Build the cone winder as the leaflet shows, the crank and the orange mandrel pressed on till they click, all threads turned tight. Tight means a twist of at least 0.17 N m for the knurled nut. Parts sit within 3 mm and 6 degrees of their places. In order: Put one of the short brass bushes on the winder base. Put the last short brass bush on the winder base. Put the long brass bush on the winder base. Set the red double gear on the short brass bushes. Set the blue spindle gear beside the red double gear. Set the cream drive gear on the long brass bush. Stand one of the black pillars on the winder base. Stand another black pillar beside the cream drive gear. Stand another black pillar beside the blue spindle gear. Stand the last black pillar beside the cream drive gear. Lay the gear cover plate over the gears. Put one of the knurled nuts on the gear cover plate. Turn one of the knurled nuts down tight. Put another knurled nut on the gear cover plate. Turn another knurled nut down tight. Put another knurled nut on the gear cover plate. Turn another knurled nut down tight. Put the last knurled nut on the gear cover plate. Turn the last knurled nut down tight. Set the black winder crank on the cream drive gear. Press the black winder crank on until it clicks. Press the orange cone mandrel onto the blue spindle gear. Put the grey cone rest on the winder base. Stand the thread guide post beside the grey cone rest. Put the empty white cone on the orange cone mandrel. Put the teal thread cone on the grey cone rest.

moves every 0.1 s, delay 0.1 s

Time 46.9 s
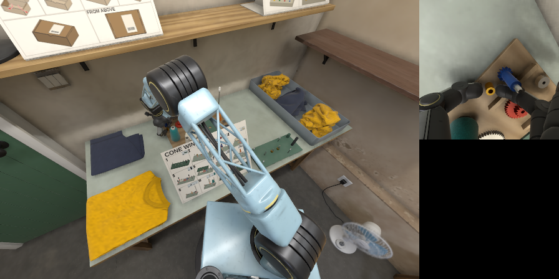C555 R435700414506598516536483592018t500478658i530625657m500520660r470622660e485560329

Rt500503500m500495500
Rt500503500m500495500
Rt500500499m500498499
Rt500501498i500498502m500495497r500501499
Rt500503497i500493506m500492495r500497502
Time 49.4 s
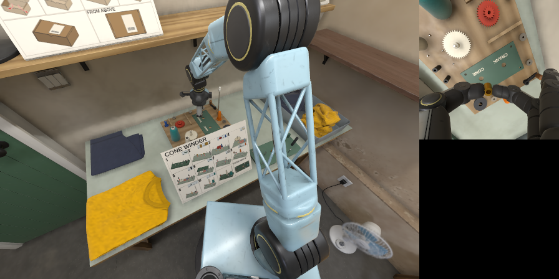C555 R496663419501598518506482598010t500481657i530606672m500514659r470609670e530526321

R512497498
hold
hold
R523496496500497500500
R545493492500494500500
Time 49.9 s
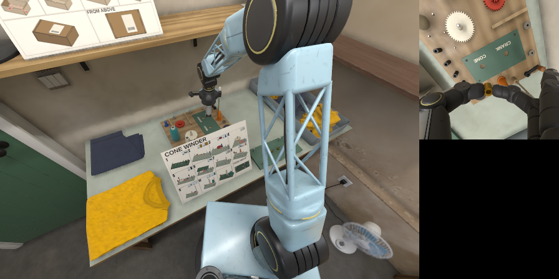C555 R504661417500598517502483598010t500481657i530606672m500514659r470609670e535523319

R558491489500492500500
R555492487500491500500
R553494485500491500500
R554493482500492500500
R554494479499493500500
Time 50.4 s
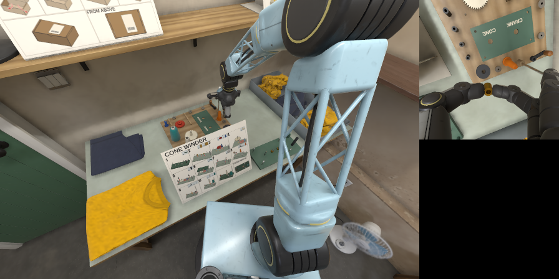C555 R530658411498598518488482598010t500481657i530606672m500514659r470609670e551517311

R551496477499493500500
R550498473499493500500
R548501469500493500500
R545505465500493500500
R542509463499494500500
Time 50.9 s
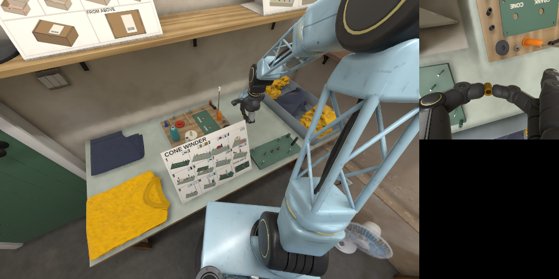C555 R556656398495598517475482595010t500481657i530606672m500514659r470609670e563511300

R539514462499494499500
R536519462499495499500
R533525461499496500500
R530529463500496500500
R526532467500496500500
